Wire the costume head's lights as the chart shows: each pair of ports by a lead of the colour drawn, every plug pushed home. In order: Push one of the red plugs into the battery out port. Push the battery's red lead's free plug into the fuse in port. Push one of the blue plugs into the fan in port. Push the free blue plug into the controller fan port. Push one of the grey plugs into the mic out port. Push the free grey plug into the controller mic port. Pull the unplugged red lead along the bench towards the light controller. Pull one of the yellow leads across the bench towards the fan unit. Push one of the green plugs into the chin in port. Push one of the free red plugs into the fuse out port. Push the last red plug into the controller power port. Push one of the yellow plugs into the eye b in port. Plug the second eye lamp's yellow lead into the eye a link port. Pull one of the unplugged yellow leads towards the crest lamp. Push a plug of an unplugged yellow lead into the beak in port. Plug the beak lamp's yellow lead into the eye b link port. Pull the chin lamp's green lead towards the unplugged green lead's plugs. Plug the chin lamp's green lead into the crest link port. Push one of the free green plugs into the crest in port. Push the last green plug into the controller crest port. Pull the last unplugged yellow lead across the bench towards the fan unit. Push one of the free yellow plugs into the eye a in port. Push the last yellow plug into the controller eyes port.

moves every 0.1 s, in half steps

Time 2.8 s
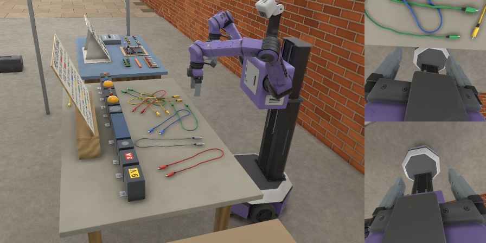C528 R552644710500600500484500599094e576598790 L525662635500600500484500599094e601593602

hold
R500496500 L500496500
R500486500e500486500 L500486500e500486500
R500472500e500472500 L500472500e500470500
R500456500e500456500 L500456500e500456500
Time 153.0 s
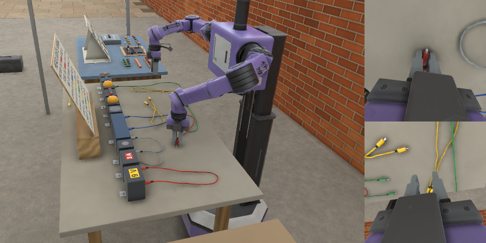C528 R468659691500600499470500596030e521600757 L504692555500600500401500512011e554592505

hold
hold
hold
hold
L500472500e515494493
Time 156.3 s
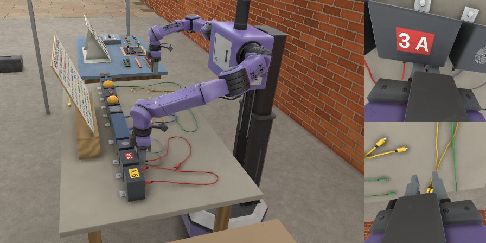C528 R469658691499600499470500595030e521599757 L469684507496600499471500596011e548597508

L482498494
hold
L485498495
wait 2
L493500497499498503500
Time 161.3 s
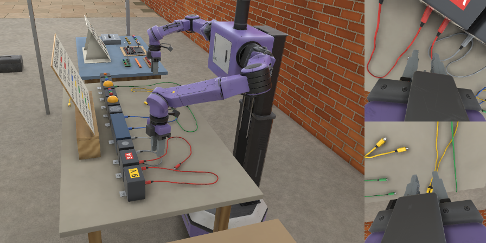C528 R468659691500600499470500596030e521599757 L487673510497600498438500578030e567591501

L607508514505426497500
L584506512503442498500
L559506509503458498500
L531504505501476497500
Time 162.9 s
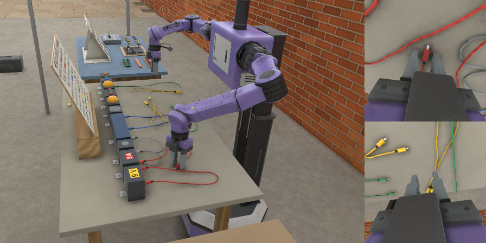C528 R468659691500600499470500596030e521599757 L505691513500600500417500556030e578596499

L500506500
L500502500500500500470
hold
L500500500
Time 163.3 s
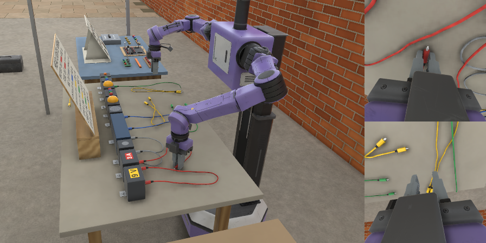C528 R468659691500600499470500596030e521599757 L505691513500600500417500556011e577596499

hold
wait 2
L500496500
L500472500
L497442502
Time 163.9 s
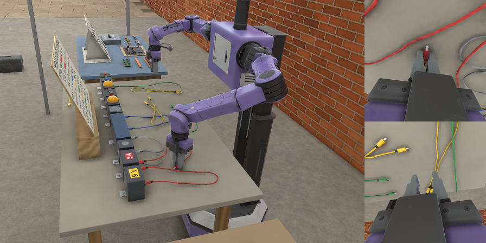C528 R468659691500600499470500596030e521599757 L505689513500600500417500556011e578596499

L483418515500508500500e513492499
L466412532502520499500
L436434556502536499500
L412464575500548500500
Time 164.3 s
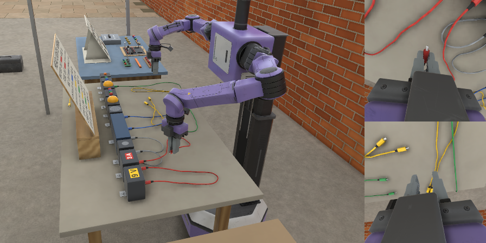C528 R469658691499600499470500596030e521599757 L498676519500600500426500567011e577593499

L396488587500554500500
L392498592500556500500e375486536
L394502591501556502500
L396506587501554502500
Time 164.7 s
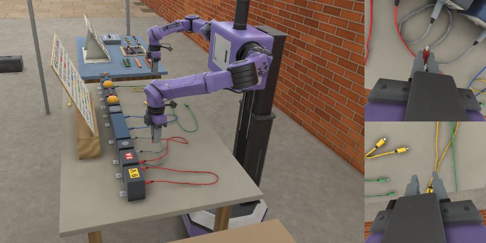C528 R468659691500600499470500596030e521599757 L479675535501600500452500588011e554590505

L403522568501546502500
L415538549501534502500
L437548524499520503500
L458544504e463536525
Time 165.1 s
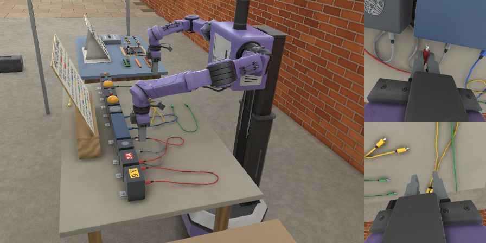C528 R468659691500600499470500596030e521599757 L465681543501600500470500596011e538593515

L479530496e487522510
hold
hold
hold
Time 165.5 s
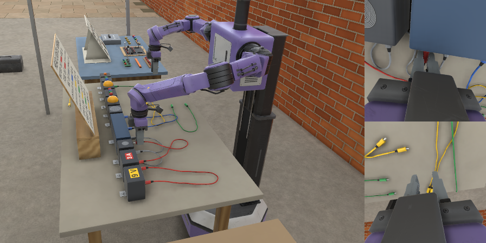C528 R468659691499600499470500596030e521600757 L464684543499600500471500596011e536595516

hold
hold
hold
hold
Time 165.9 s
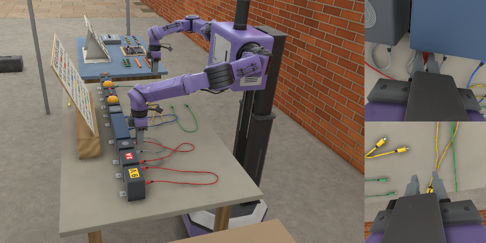C528 R468659691500600499470500596030e521600757 L464684543499600500471500596011e536595516

hold
L493502497
L487502494501498497500
L481502493
L481500493
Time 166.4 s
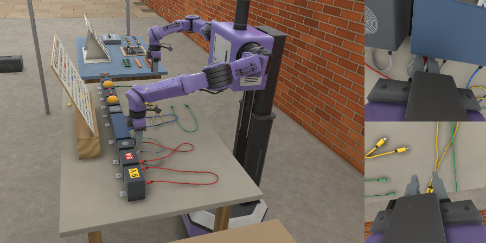C528 R468659691500600499470500596030e521600757 L462684542501600500470500595011e535596517

L482500494
L482498494
L481500493
L480500494
